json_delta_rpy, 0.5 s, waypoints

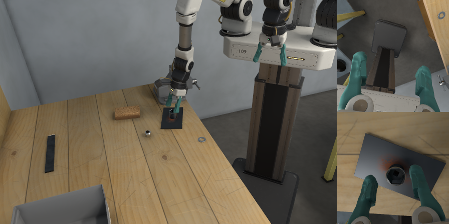R 346 -343 61, 29 -17 -94, -51 -86 0, 48. L 340 26 330, 0 0 -100, 0 -100 0, 72. Camera 1264 188 742, -71 -43 -55, -48 88 -6

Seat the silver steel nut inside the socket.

{"right": {"position": {"x": 140.8, "y": -29.3, "z": 4.6}, "rotation": {"roll": 9.9, "pitch": 17.0, "yaw": -14.5}}, "left": {"position": {"x": 0.4, "y": -0.3, "z": 0.0}, "rotation": {"roll": -0.1, "pitch": -0.1, "yaw": 0.0}}}
